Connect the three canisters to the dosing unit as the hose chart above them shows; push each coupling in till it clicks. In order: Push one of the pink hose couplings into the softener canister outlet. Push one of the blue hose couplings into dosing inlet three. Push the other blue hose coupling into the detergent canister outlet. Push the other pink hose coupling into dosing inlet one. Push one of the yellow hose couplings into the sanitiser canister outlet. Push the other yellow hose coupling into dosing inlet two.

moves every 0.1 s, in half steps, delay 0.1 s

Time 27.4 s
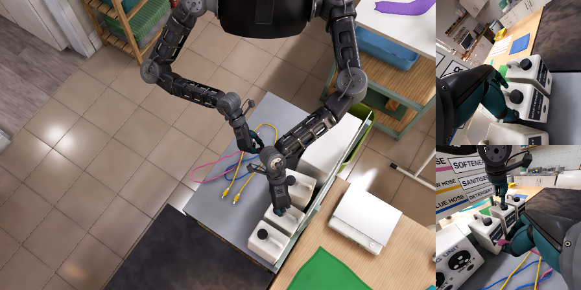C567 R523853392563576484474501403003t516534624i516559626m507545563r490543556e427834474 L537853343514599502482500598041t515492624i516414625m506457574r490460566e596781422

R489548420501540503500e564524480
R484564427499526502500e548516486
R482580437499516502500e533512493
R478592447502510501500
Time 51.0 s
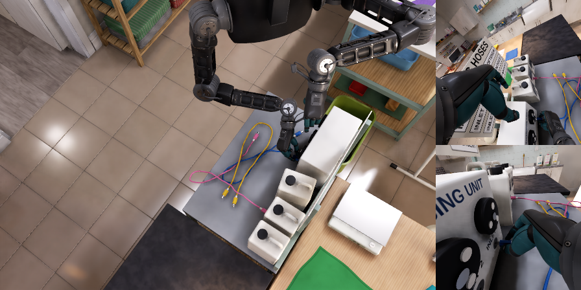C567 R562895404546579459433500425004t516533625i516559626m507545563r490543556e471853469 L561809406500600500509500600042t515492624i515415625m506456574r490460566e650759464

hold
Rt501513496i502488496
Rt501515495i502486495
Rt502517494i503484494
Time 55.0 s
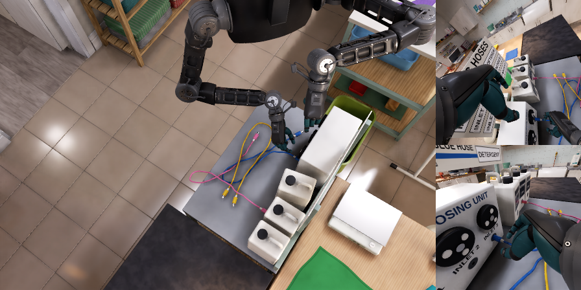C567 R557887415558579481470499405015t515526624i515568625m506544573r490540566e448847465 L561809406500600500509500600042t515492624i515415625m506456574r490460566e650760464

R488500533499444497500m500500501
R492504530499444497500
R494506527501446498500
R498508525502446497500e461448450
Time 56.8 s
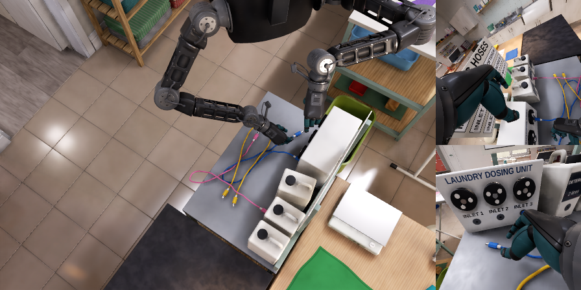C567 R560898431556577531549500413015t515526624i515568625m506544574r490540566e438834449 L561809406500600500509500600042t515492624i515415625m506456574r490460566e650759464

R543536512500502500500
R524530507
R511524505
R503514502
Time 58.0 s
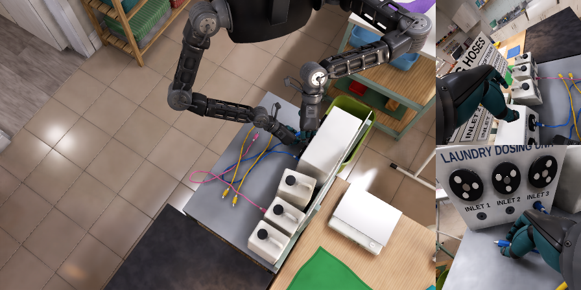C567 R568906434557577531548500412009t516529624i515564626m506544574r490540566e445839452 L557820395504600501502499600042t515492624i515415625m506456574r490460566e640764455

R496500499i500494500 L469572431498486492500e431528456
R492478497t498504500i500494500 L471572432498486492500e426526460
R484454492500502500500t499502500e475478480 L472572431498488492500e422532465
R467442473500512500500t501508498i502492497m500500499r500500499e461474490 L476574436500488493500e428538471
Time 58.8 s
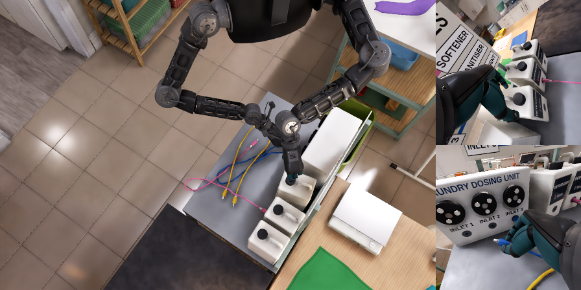C567 R555891421562576518528500404002t516533624i516558625m506544571r490540563e431832453 L550849371514599502487500599042t515492624i515415625m506456574r490460566e615778443

R431474434500536500500t502522492m500500497e463484523 L507530493
R432482433500536500500m500500497r500501497e469486520 L504514498500500500500
R432490433500538500500e478490519
R433500431500538500500m500500497r500501497e484496516
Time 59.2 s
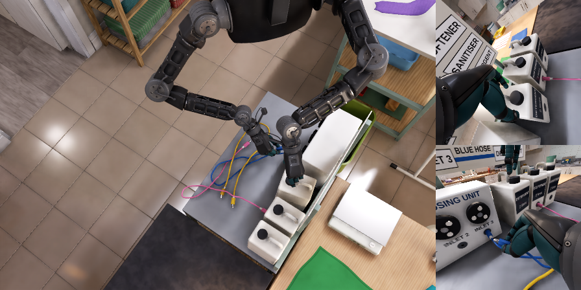C567 R540886406565576501501501400003t516533624i516558625m507544568r490541559e424829457 L551853370514599502487500599042t515492624i515415625m506456574r490460566e615780443

R434506429499538502500e491500513
R435514428499538502500e498504511
R441518429500538500500m500500497r500501498
R463524434500532500500
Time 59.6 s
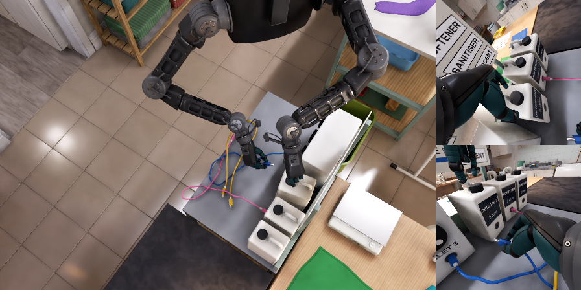C567 R526889390562576483473501404003t516533624i516558625m507544565r490542557e424830460 L551853370514599502487500599042t515492624i515415625m506456574r490460566e615780443

R488528439500526500500
R518526455500516500500
R536520471
R536512486499500502500
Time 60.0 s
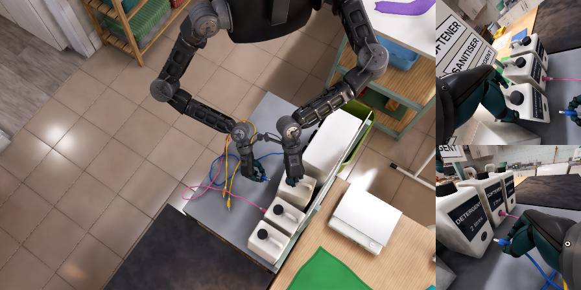C567 R528894380560576475461501408003t516533624i516558625m507544563r490542556e433836458 L551853370514599502487500599042t515492624i515415625m506456574r490460566e615780443

R526504491
R513500495
hold
hold
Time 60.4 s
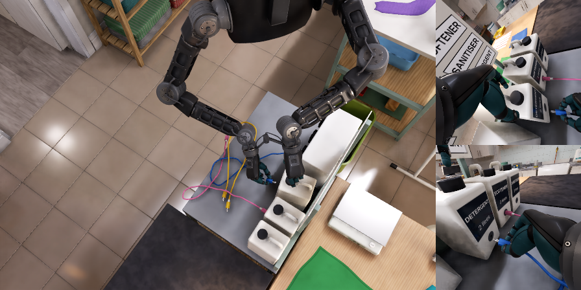C567 R532895378559577475461500408003t516533624i516558625m507544563r490542556e436838457 L551853370514599502487500599042t515492624i515415625m506456574r490460566e615780443

hold
hold
Rt503522492m500501499r500501500
R497500501
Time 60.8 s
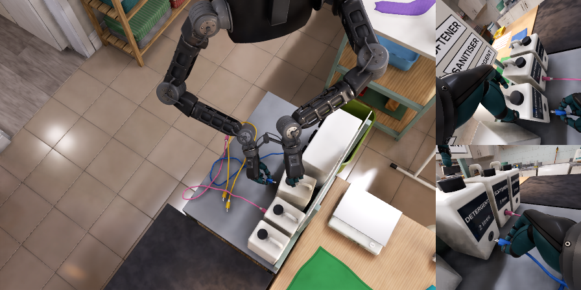C567 R532895378559577475461500408003t516533624i516558625m507544563r490543556e436838457 L551853370514599502487500599042t515492624i515415625m506456574r490460566e615780443

hold
hold
hold
R502500489503500509500e507492478
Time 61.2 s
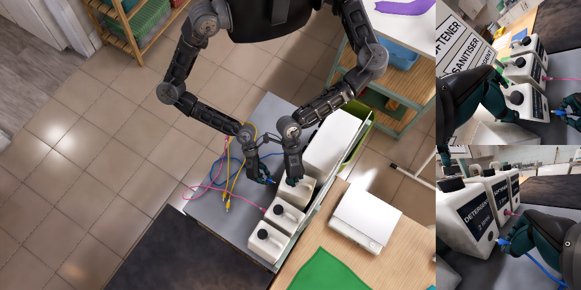C567 R531895378559577475461500408003t517533624i516558625m507545562r490543556e436838458 L551853370514599502487500599042t515492624i515415625m506456574r490460566e615780443

R502500479508500517500
R503498478508498517500
R502502487507498512500
R501502496503500507500
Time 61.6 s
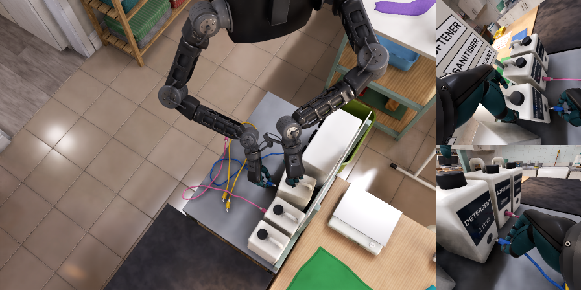C567 R531895375551584480462501408003t517533624i516558625m507545562r490543556e439836452 L551853370514599502487500599042t515492624i515415625m506456574r490460566e615780443

hold
hold
hold
R509500494502496504500 L499514490t500496500i500506500
R517502490503494507500 L501528481
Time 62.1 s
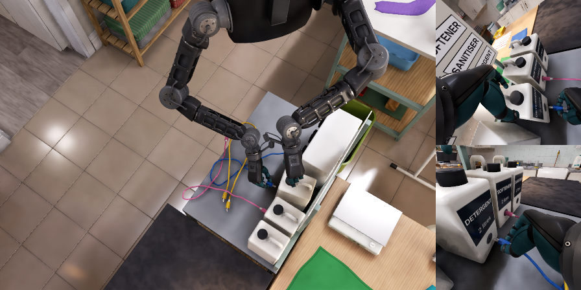C567 R531896375550585480462500408003t517533624i516558625m507545562r490543556e440836451 L551854370514599502487500599041t515492624i515415625m506456574r490460566e615781443

R514500490 L500532486t500496500i500506500
R508500496 L501528496t500496500i500505500
R506502499 L499522502i500505500
R507500497 L500514500t500497500i500505500
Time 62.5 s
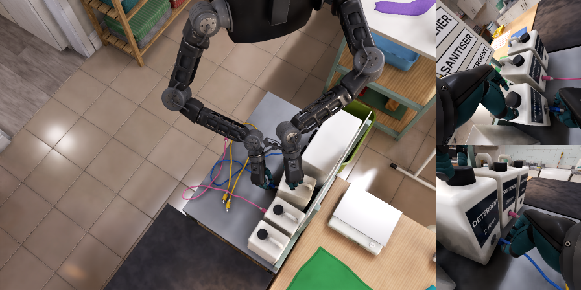C567 R534896373548586482464500407003t517533624i516558625m507545562r490543556e443837449 L551860368514599502487500599032t515487624i515423625m506456574r490460566e613784443

R508500496 L501506498t500496500i500504500
R508500496 Lt500496500i500504500
Lt500495500i500504500
Lt501495500i500504500
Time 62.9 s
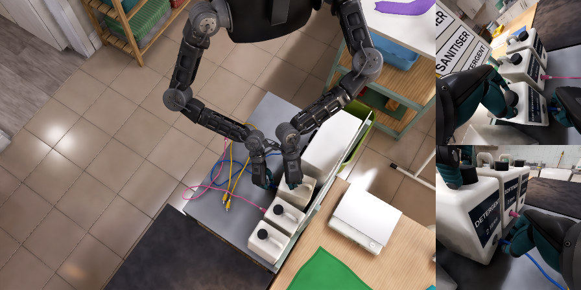C567 R535896373548586482464500407003t516533624i516558625m507545562r490543556e444837449 L551861368514599502487500599027t514484624i515428625m506456574r490460566e612785443

Lt501495500i500504500
Lt501495500i500499500
R506498499502500501500t503527489i504475488 L503502499i500503499
R508496498503504507500t504533485i506469484 L501510503t501489498i501511498m500500498r500500498
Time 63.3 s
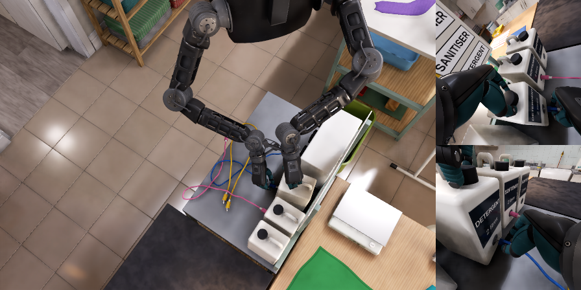C567 R535896373547586482464500407003t516533624i516558625m507545562r490543556e444837449 L551861368514599502487500599023t515481625i515429625m506456574r490460566e612785443

R512494496505506513500t505533484i506468483 L499518504t502482496i502519495m500500497r500500497
R517492497508508517500t505534484i505467482 L499524504m500500497
R517492497507508514500 L498528506t503485497i502516496m500500497r500500497
R518494498504512508500 L499528509t503487498i502512497m500500497r500500497
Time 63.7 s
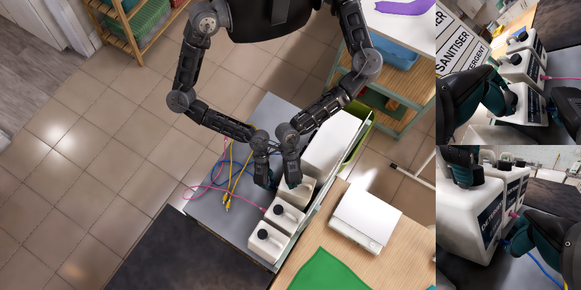C567 R536895372538591484459501409002t514534624i516558625m507545562r490543556e449838446 L551861367513599502487500599020t513479624i515432625m506456571r490460563e612785443

R517496500502516504500 L498528511t503489498i502510498m500500497
R523496498500516500500t509534484 Lt503490499i501508499m500500497r500500497
R528496497498514499500 L495528511t503491499m500500497
R530494498498510499500 Lt503492499i501507499m500500497r500499497
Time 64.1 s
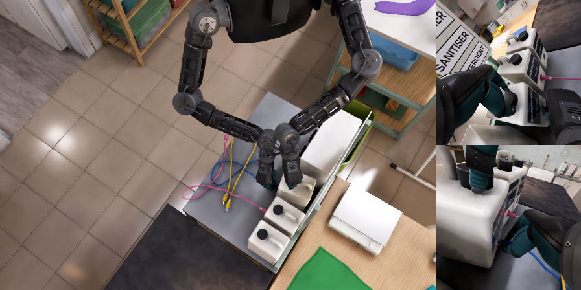C567 R537895372533593481449500414002t511534624i516558625m507545562r490543556e456840446 L550861367514599501486500599020t512479624i515432625m506456567r490460560e612785443

R531494497t509533485 L492528512t503493500i501506499m500500497
R528494497 Lt504495500i501505499m500499499r500499499
R528494497e515496488 L492528512t504496500i501504499m500500501
R527494499 Lm500500502r500500501
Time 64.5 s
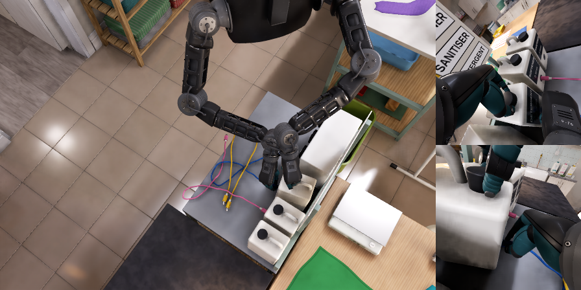C567 R539894371531593480446500416001t507536623i516558626m507545562r490543556e459840445 L550861367514599501486501599020t510478624i514431625m507456564r490458557e611786443

Lm500500502r500500502
Lt506492500i501509499r500500501
Lt506489499i502512498m500500499r500499499
Lt505491499i502510498
R514496500 L501524510t502497499i501503499m500500499r500500499
R504500501 L506522509t500501500i500499500m500500501r500501501
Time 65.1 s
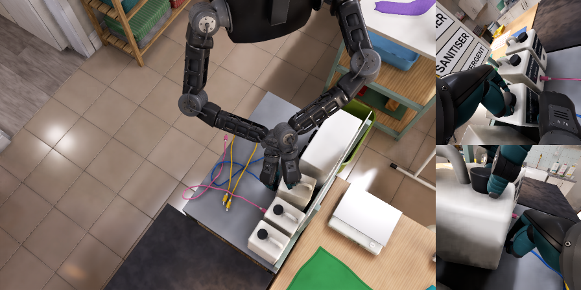C567 R540894371531593480446500416001t506536623i516558626m507545562r490543556e459840444 L549861367514599501487501599020t509478623i515431625m507456565r490458558e611786443

R496502502 L510516507t500504500i500496500
R492502502 L514510504t500506500i500495500
R492502502t510532485 Lt503516501i500484501m500501504r500501504
Lt505517501i500482501m500501505r500501505
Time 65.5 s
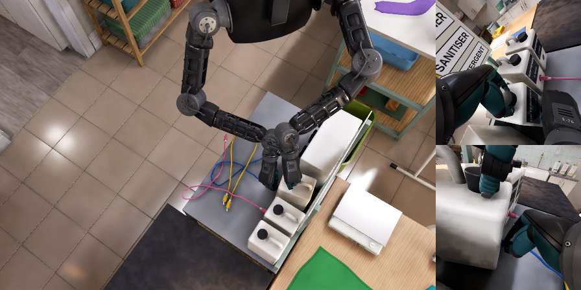C567 R539894371533592480447500415001t509535623i517558626m507545562r490543556e456840445 L551861368514599501487501599024t509481623i515428624m507456566r490459559e613786443

Lt507517501i501481501m500500506r500501505
L499510504t507512500i501487499m500500504r500500504
Rt507525490i504474488 L497506505t507510500i500499500m500500503
R496502502t502509498i501491497 L497480505t507506500i500505500e504482498
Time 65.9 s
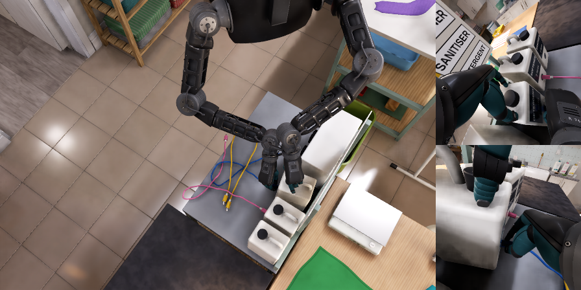C567 R539894371533592480447500415001t508535623i517557626m507545562r490543556e456840445 L552861367514599502487500599050t513496624i515407625m507457573r490460565e613785443

R497502501t500499500i500501500 L495446504t505502500i499507500e508464498
Rt500497500i500503500 L497418508497500501500t499494500i500505500e521454502
Rt500496500i499505500 L501410520499502502500t496492500e531450504
R497500501t504492500i499510500m500499505r500498504e497502498 L509418540499506504500
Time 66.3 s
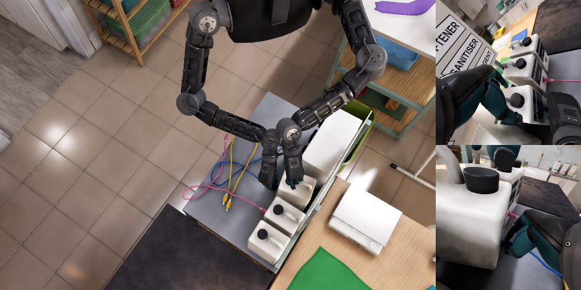C567 R539894371533592480447500415006t508531624i517560626m507545562r490543556e456840445 L551849369513599501488501599047t518497624i515414625m507457574r490460566e617777443

R497492501t506493500i499508500m500499504r500497506 L515420556500510507500t498496500
R486476507500496500500t505496501i499504500m500499508r500498507 L520424564500512507500
R469466518500492500500t503500501m499500506r500499506 L522430568501514506500
R455468530494474501500m500500503r500500504 L519430568502512508500
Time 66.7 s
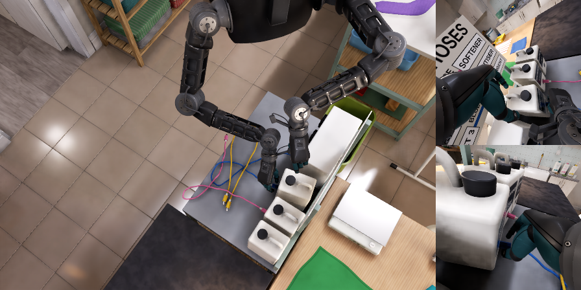C567 R536891372533592480448500414016t514524624i515568626m507544569r490540562e451838445 L555832381509600499495501600042t515492624i515415625m507457574r490460566e631768449

R453482541491454503500t501501500m500500502r500500503 L520430567502512508500
R450490549488446507500m500500502e393448520 L520434567503512507500
R449492550489444505500 L519440561501510506500
R450492549488444504500m500500502 L517448550501508506500
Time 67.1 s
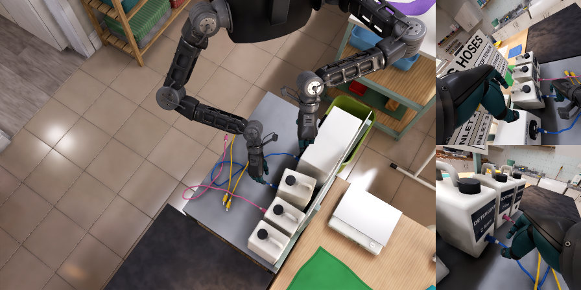C567 R526887382536592485479492403015t515526625i515568626m507544572r490540566e429828450 L558817396503600499504501600041t515492624i515415625m507457574r490460566e644762458

R450492549488444504500m500500502 L514458541502508504500e529478529
R450494549489444505500 L509470530503506502500
R452496547489444505500 L505480518
R452498547488444504500 L502492508502502501500
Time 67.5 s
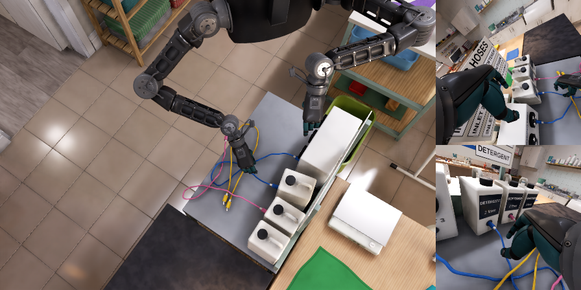C567 R515885392537593492521484404015t515526625i515568626m507543574r490540566e412812454 L561809404500600500508500600041t515492624i515415625m507457574r490460566e649759463

R450502549489444502500 L501498503
R450504549490444501500 L500500500500500500500
R450506546491444496500
R450512546490444493500
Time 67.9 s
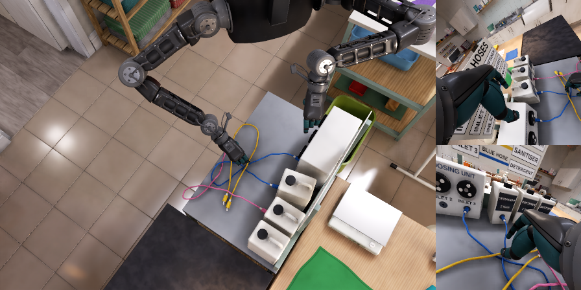C567 R505885403537593500559476422015t515526625i515568626m507544574r490540566e404798457 L561808405500600500509500600041t515492624i515415625m507457574r490460566e649759463

R449516547490444493500
R449518547491444492500
R449520547491444492500e497494505
R450522549491444492500
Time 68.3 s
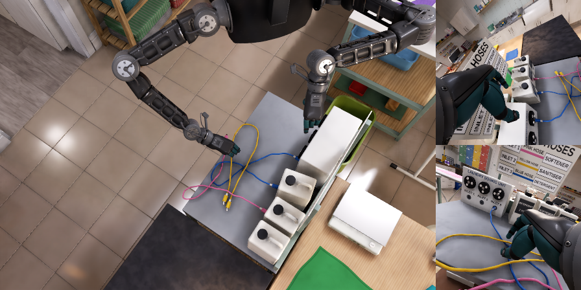C567 R494888414541591509583467455015t515526625i515568626m507544574r490540566e402792458 L561808405500600500509500600041t515492624i515415625m507457574r490460566e649759463

R451524551490444493500
R452522547490444493500
R455524545492446494500
R466532540493458496500
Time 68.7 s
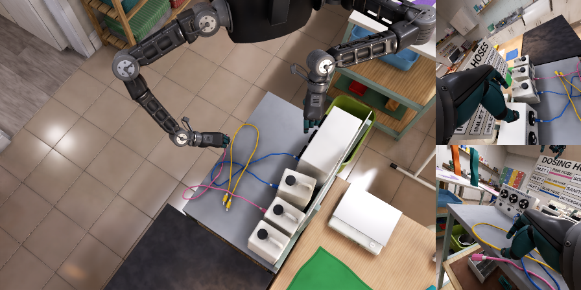C567 R483892425540590519592460495015t515526625i515568626m507544574r490540566e403794457 L561808405500600500509500600041t515492624i515415625m507457574r490460566e649759463

R478538533495470497500
R492536523499484497500
R498528513
R501516506
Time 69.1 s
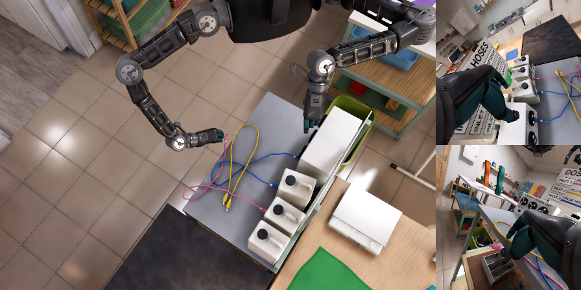C567 R479900431539589524590458513015t515526625i515568626m507544574r490540566e405799456 L561808405500600500509500600041t515492624i515415625m507457574r490460566e649759463

hold
hold
hold
R520516506499504504500
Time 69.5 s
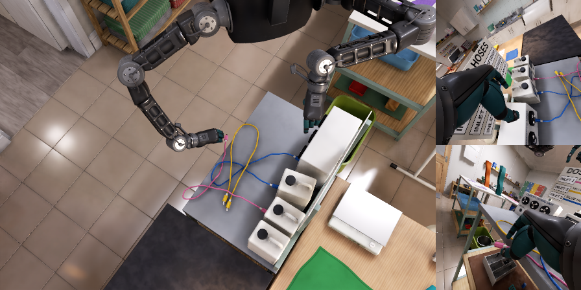C567 R479901432538589524590458513015t515526625i515568626m507544574r490540566e405800456 L561808405500600500509500600041t515492624i515415625m507457574r490460566e649759463

R537532513500508507500
R543540515501508506500
R535538509502506504500
R523530501
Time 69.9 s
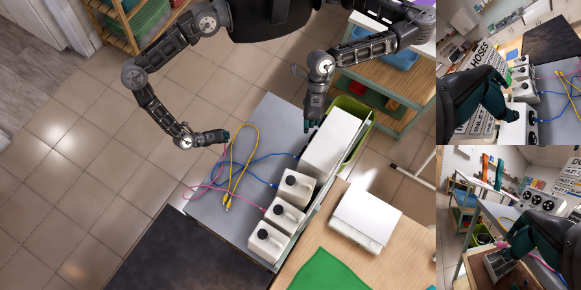C567 R487909434536591523592462508015t515526625i515568626m507544574r490540566e408805455 L561808405500600500509500600041t515492624i515415625m507457574r490460566e649759463

R514522497
R505512496
hold
hold
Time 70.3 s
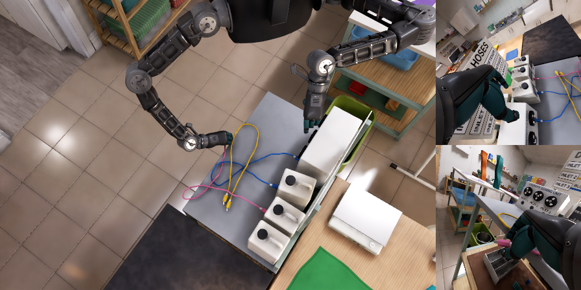C567 R489912434536591523592462507015t515526625i515568626m507544574r490540566e410808454 L561808405500600500509500600041t515492624i515415625m507457574r490460566e649759463

hold
R500498500t500506500i500494500
R498496499
Ri500493500
Rt500505500i500493500
